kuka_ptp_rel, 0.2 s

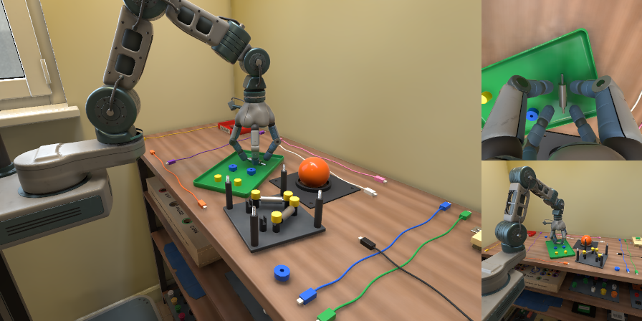R joints 6 15 17 111 0 52 15, 558 -148 33, 0 0 -100, 81 -59 0, 45, tips 0 -32 157, 32 0 158, 0 32 158, -32 0 158. Torso joints 573. Base. Camera 95 -787 345, 50 78 -38, 83 -55 -3

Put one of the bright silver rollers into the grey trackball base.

PTP_REL {A1 0.04, A2 0.03, A3 1.01, A4 0.39, A5 -0.02, A6 -1.41, A7 -0.05}
GRIP(36.8)
SET_thumb({thumb_x 0.0, thumb_y 5.4, thumb_z -1.0})
SET_index({index_x -7.1, index_y 0.0, index_z -2.0})
SET_middle({middle_x 0.0, middle_y -6.7, middle_z -1.9})
SET_ring({ring_x 1.0, ring_y 0.0, ring_z -1.9})
